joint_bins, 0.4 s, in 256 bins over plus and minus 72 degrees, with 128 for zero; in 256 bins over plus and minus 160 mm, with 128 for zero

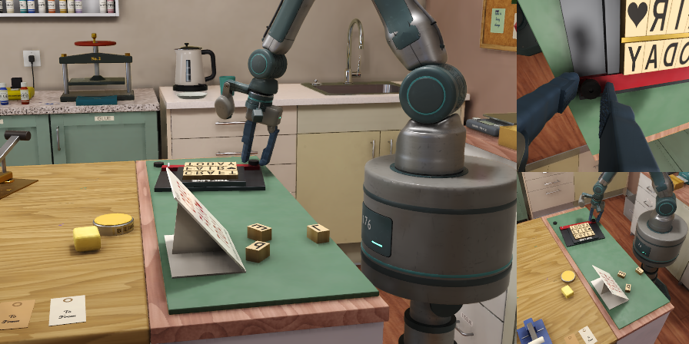R joints 46 24 128 8 17 72, 365 -328 50, 17 -12 -98, 80 -55 21, 34. Torso joints 221. Base. Camera 817 1267 429, -28 -93 -24, -96 29 0

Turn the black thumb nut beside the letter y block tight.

131 129 127 146 132 78 58 128 128 128 128
